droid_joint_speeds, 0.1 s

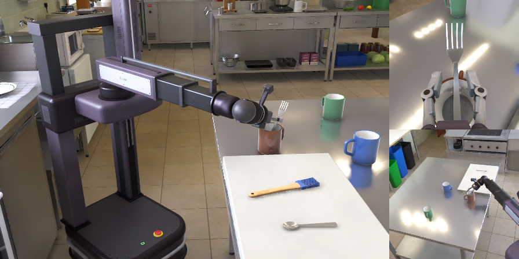R joints 2 116 118 66 -92 89, 762 148 1002, 0 91 -41, 100 0 -1, 34. Torso joints 581. Camera 1441 -950 1517, -64 66 -40, 72 69 -2

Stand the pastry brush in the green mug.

[0.00, 0.000, 0.000, 0.00, 0.00, 0.00, 0.40, 0.000]
